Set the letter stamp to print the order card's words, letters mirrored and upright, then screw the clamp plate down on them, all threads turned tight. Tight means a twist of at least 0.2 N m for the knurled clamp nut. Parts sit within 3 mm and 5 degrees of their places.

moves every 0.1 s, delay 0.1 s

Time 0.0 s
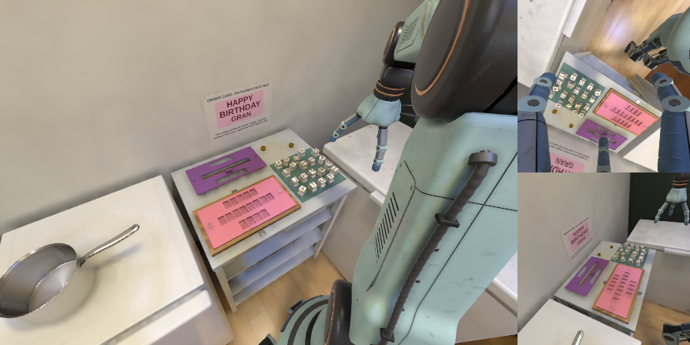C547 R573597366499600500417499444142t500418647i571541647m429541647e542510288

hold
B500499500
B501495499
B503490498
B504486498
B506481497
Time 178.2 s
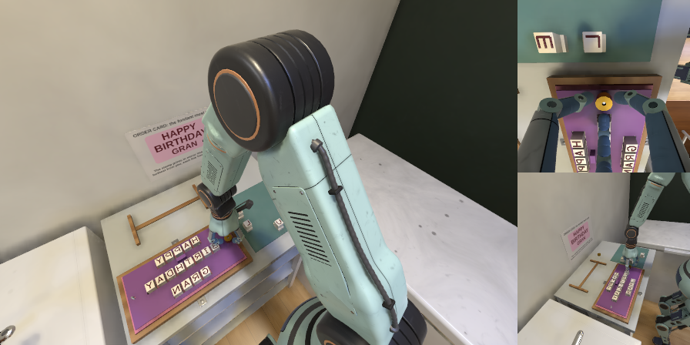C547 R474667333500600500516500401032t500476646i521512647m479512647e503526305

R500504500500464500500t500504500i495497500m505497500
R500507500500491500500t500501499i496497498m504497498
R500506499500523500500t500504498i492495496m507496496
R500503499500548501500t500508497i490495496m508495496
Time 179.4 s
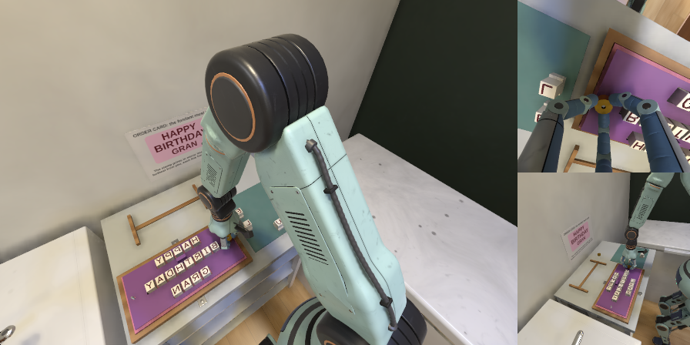C547 R474669333500600500407501464020t500482646i516508646m484509646e502528306

R499501500500562501500t500514493i482493491m516489491
R499501501500562501500t500515492i481492490m517489490
R499501501500562501500t500516492i480491489m518488489
R500501501500562501500t500517492i479491489m519488489
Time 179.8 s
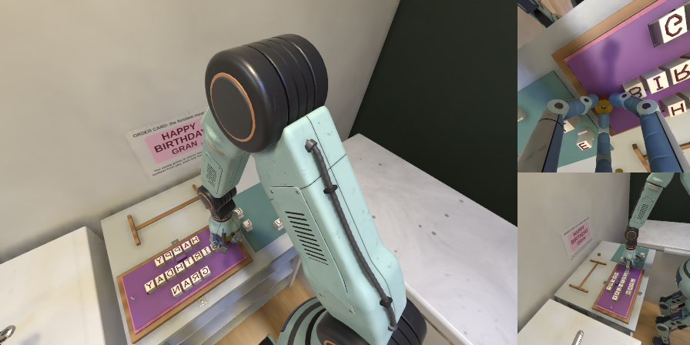C547 R474669333500600500414500552020t500483646i515508646m484509646e502528306

R500501501500560500500i479491488m520487488
R500501501500561500500
R500501501500562501500
R500501501500562501500
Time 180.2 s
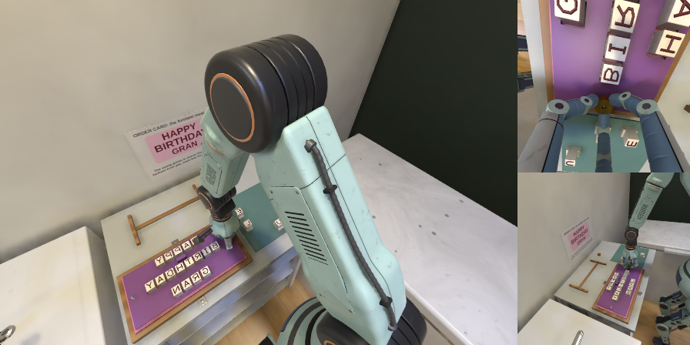C547 R474669333500600500486500599019t500483646i515508646m484510646e502528306

R500501501500561501500
R501501500500561500500
R501501500500561500500
R501501500500561500500
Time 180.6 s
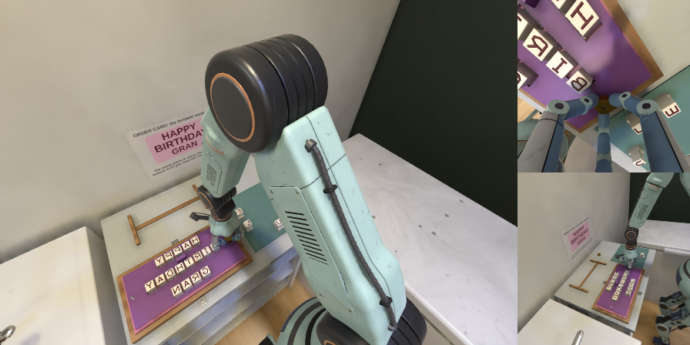C547 R474669333500600500569500572019t500483646i515508646m484509646e502528306

R501501500500561501500
R501501500500562501500t500513494i483493492m515490492
R501501499500561500500t500504498i494498498m505496498
R500501499500557500500t500499500i501501500m499500500
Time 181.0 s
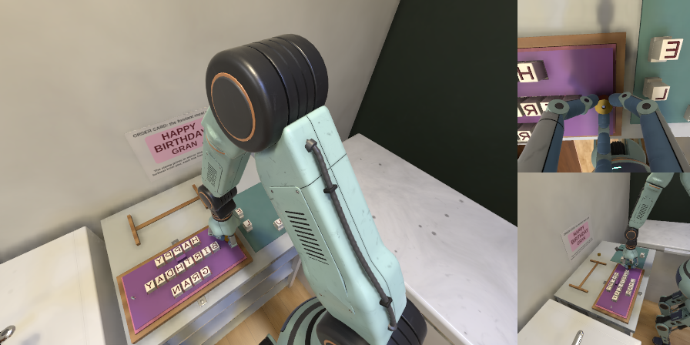C547 R474669333500600500600500491020t500483646i516508646m484510646e502528306

R500497499500536500500t500497500i502502500m497502500
R500494499500514500500t500495500i504503500m496502500
Rt500493500i505504500m493503500
R500498500i505504500m495502500
